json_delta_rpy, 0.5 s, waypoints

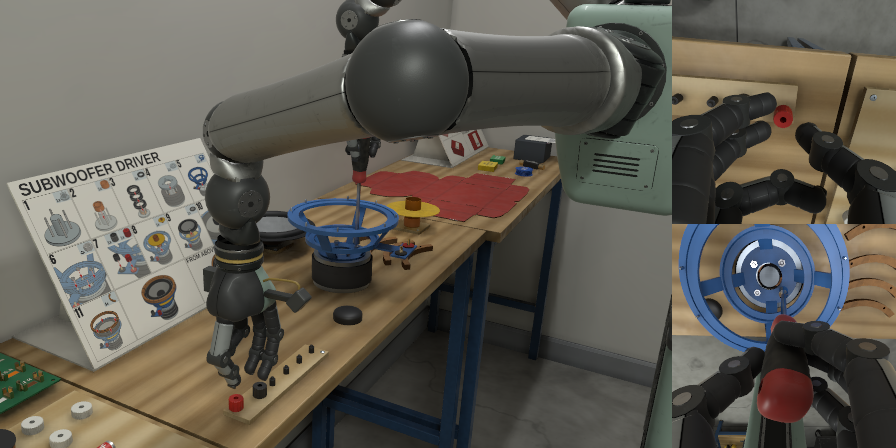R 505 -20 1118, -6 -2 -100, 9 -100 1, 26, tips 0 -22 145, 23 2 141, 0 22 145, -23 4 144. L 432 465 922, -1 0 -100, 1 100 0, 18, tips 0 18 145, 23 -15 147, 0 -17 146, -23 20 108. Base. Camera -15 1076 1380, 43 -84 -32, -88 -47 3

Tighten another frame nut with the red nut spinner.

{"right": {"position": {"x": -3.0, "y": -1.0, "z": 1.2}, "rotation": {"roll": -0.1, "pitch": -0.2, "yaw": 63.0}, "grip": 0.09, "thumb": {"thumb_x": 0.0, "thumb_y": 9.1, "thumb_z": -2.8}, "index": {"index_x": 0.0, "index_y": 1.0, "index_z": 0.5}, "middle": {"middle_x": 0.0, "middle_y": -10.2, "middle_z": -3.1}, "ring": {"ring_x": 0.0, "ring_y": -3.0, "ring_z": -1.3}}, "left": {"position": {"x": -0.3, "y": 0.4, "z": -0.2}, "thumb": {"thumb_x": 0.0, "thumb_y": 0.1, "thumb_z": -0.1}, "index": {"index_x": 0.0, "index_y": 0.3, "index_z": -0.1}, "middle": {"middle_x": 0.0, "middle_y": -0.1, "middle_z": 0.0}, "ring": {"ring_x": 0.0, "ring_y": -0.2, "ring_z": -0.2}}, "base": {"forward": 0.1, "left": -0.1, "turn_left": 0.0}}
